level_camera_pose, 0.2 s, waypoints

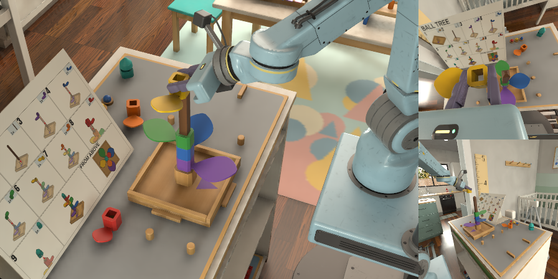R -41 679 840, -81 49 32, 37 0 93, 33. Base. Camera 1036, 1 71 70, 100 -1 0
R490670460419549532537500593033 B500500500

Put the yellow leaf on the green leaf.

R491670465419549532536501593000
